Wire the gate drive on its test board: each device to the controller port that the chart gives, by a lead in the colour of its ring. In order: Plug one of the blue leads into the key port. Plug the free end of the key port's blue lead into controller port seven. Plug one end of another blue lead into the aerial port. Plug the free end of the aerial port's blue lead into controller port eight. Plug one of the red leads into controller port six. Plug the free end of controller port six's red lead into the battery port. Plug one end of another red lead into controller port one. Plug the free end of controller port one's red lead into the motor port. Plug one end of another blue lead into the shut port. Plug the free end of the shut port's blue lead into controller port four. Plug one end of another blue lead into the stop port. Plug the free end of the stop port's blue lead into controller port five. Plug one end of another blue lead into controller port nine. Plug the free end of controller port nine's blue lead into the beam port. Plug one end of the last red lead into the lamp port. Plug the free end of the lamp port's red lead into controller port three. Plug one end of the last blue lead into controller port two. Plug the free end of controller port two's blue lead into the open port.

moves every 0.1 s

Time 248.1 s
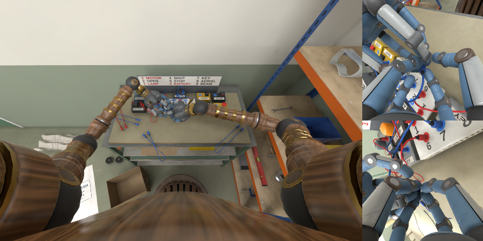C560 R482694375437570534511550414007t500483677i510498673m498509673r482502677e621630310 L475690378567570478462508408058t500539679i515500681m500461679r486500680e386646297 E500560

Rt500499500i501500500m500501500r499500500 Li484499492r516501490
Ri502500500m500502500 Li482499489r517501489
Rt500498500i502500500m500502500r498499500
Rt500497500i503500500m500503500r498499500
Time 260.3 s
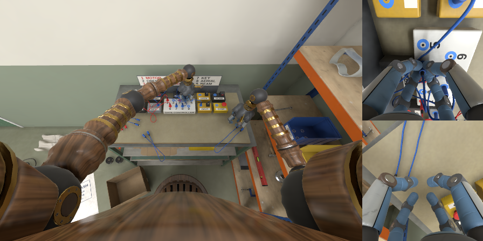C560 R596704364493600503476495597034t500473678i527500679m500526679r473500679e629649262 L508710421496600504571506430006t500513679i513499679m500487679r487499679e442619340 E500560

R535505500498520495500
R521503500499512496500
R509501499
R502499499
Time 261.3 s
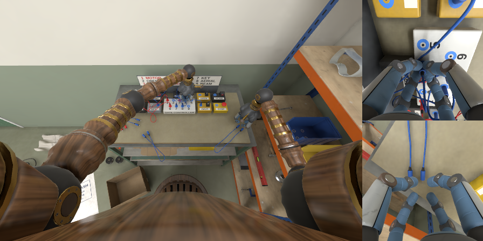C560 R610706365500600500503500600034t500473678i527500679m500526679r473500679e628650262 L508710421496600504571506430006t500513679i513499679m500487679r487499679e442619340 E500560

hold
hold
R496502496
R492507493500501500500
R488514489
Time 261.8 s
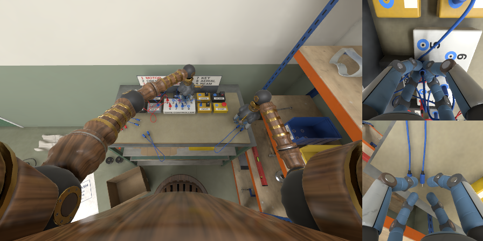C560 R608709363500600500504500600034t500473678i527500679m500526679r473500679e627651261 L508710421496600504571506430006t500513679i513499679m500487679r487499679e442619340 E500560

R486521487500502500500e490509491
R488526489e490508492
R493527493
R496519496
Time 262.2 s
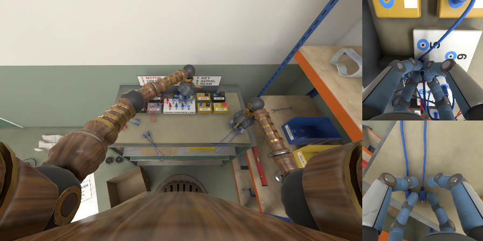C560 R604719360500600500505500600034t500473678i527500679m500526679r473500679e623655256 L508710421496600504571506430006t500513679i513499679m500487679r487499679e442619341 E500560

R498509498
hold
R499500499
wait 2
Rt500505500i495500500m500495500r505501500
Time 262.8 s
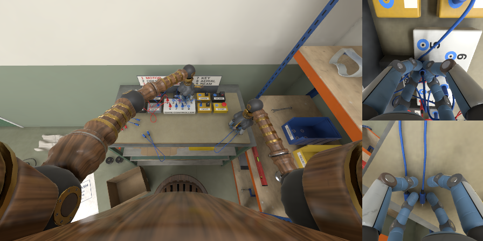C560 R604721359500600500505500600033t500473678i526500678m500526679r474499679e622656256 L508710421496600504571506430006t500513679i513499679m500487679r487499679e443619341 E500560

Rt500510500i490500500m500490500r510501500
Rt500501500i497500499m500497499r503500499
Rt500505498i491500496m500491496r509500496
Rt500506496i488500493m500487493r513500493
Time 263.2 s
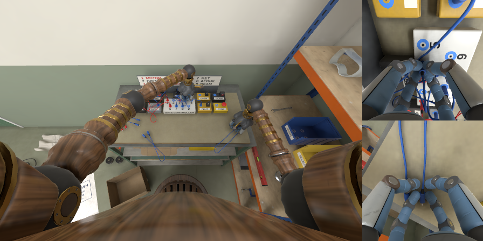C560 R604721359500600500505500600022t500479678i519500677m500520678r480499678e622656256 L508710421496600504571506430006t500513679i513499679m500487679r487499679e443619341 E500560

Rt500508496m500487493r513501493
Ri492500496m498489494r511502494
Rt500503499
hold
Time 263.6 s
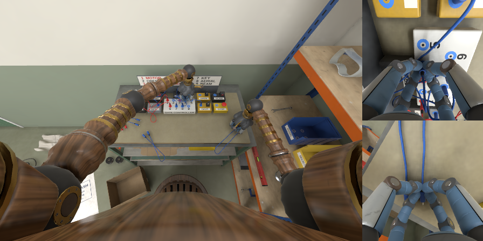C560 R604722359500600500505500600010t500486675i511499673m503515676r484496676e622656256 L508710421496600504571506430006t500513679i513499679m500487679r487499679e442619340 E500560

hold
Rm497491495r510504495
R499497499t500502499
R499493499
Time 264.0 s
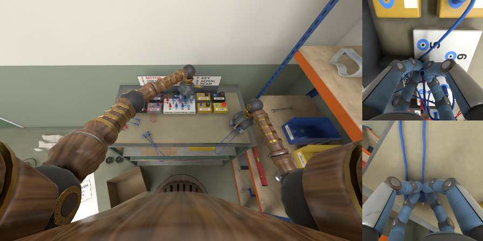C560 R604721359500600500505500600010t500486675i511500673m504515676r484496676e622656256 L508710421496600504571506430006t500513679i513499679m500487679r487499679e442619340 E500560

R491485499m496490495
R477476500
R461476501
R449484502i496500498e487505520
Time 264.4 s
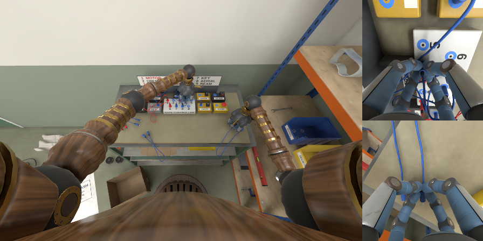C560 R595713360500600501505499600009t500486675i511499673m504515676r484496676e620656259 L508710421495600504571506430006t500513679i513499679m500487679r487499679e442619341 E500560

R442492502e483507522
R441497502e479508523
R441499502e477508523
R441499503i496501498e476507524
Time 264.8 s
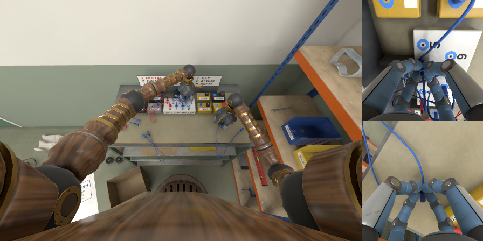C560 R570711362500600500505500600009t500486675i511499673m504515676r484496676e612660267 L508710421496600504571506430006t500513679i513499679m500487679r487499679e443619340 E500560

R442499503e475506524
R441500503e474504525
R441500502t500502499e474503526
R442500502r511504495e474502526
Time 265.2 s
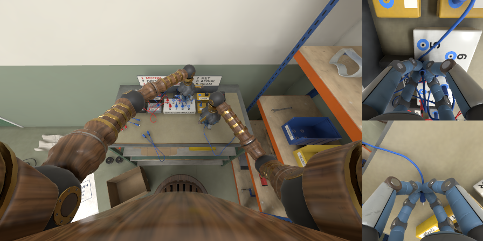C560 R545712363500600500505500600009t500487675i510500673m504515676r484496676e601662278 L508710421496600504571506430006t500513679i513499679m500487679r487499679e443619340 E500560

R453508502e478501520
R471520501t500502499e485502508
R488524499e492503500
R498517498
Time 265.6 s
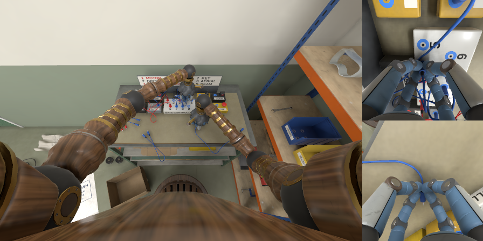C560 R531719364500600500505500600008t500487675i510499673m504515676r485496677e594663282 L509710421496600504571506430006t500513679i513499679m500487679r487499679e443619340 E500560

R500508499
hold
R500499499
hold
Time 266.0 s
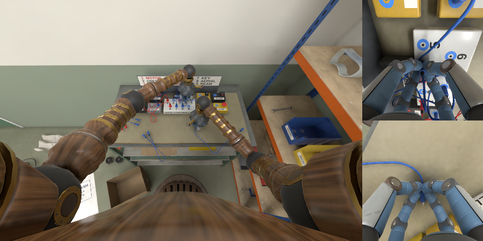C560 R531721364500600500505500600008t500487675i510499673m504515676r485496677e593664281 L508710421496600504571506430006t500513679i513499679m500487679r487499679e443619340 E500560

hold
hold
Rm497493497r508503496
Rt500501500i499500500m499497499r503501499
Rt500499500i501500500m500501500r499500500
